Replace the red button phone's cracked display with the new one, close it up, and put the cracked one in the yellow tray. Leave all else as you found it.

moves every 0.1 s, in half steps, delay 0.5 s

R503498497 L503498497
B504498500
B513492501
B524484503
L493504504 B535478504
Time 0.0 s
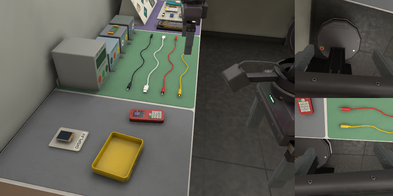C540 R531586418500600500506500600110e603494415 L549581311500600500506500600110e570470246

B541475505
B543474505
B540475505
B533479504
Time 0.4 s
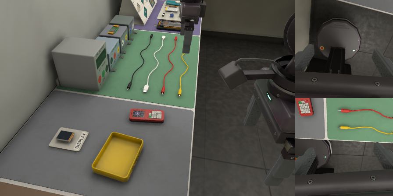C540 R528585419499600500506500600110e601494417 L546581313500600500506500600110e567470247

B523486502
B510494501
hold
hold
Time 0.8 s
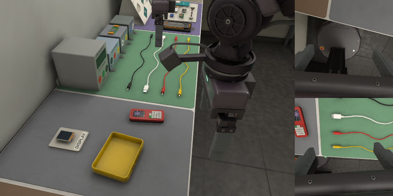C540 R507587431500600499505501600110e582494428 L527582325501600499505501600110e552470259

hold
hold
hold
hold
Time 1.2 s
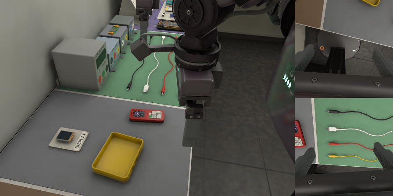C540 R499586436500600500504500600110e572494435 L519582330500600500504500600110e542470264

R503496497
hold
hold
hold
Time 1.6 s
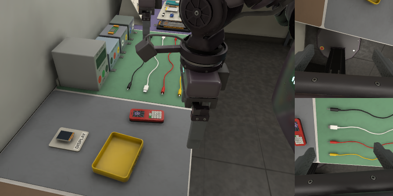C540 R500586435500600500504500600110e572494435 L520581329500600500504500600110e542470265

L500500500
L503502503502498499500
L508506509504496499500
L512510516509494498500
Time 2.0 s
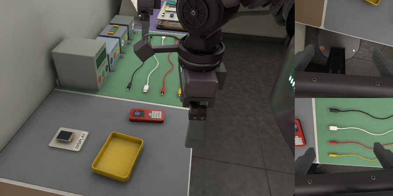C540 R499586435500600500504500600110e572494435 L520581329500600500504500600110e542470265

L515514524510490494500
L518516532512488492500
L521518540515486493500
L527520546518482490500
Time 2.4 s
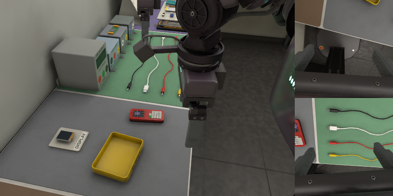C540 R499586435500600500504500600110e572494435 L520582330501600501503499600110e542470265

L532520552522478486500
L537518558524474482500
L541514562524470479500
L545508570526466475500
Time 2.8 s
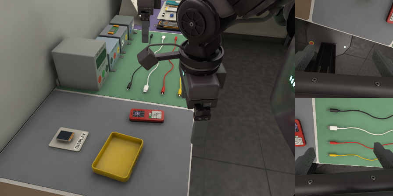C540 R499586435500600500504500600110e572494435 L524586338506599510493490599110e535474265

L549502574526462469500
L550496576527458464500
L550488579528454459500
L547478578527450452500
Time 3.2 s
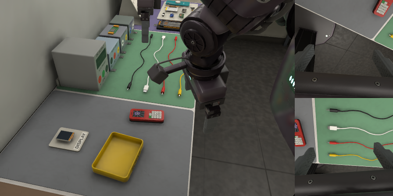C540 R499586435500600500504500600110e572494435 L530590349514596526475478594110e527480265

L541468578526448445500
L534460576525446441500
L525454571524444434500
L512448566523444429500
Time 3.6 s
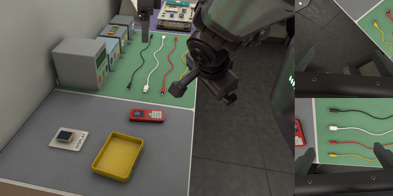C540 R499586435500600500504500600110e572494435 L541590367524583550441472576110e515493266

L500444558521442423500
L488446550518442418500
L475452541519444415500e495602497
L461458531519444412500e503602497
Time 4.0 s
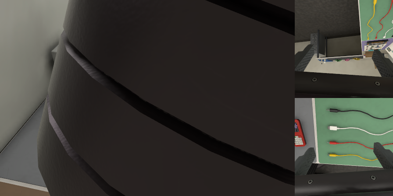C540 R499586435500600500504500600110e572494435 L549583384530559575409494541110e506511266

L450466522519444409500e510602496
L444480512518446408500e519602497
L438494501516448406500e527600498
L435508493516448409500e533594498
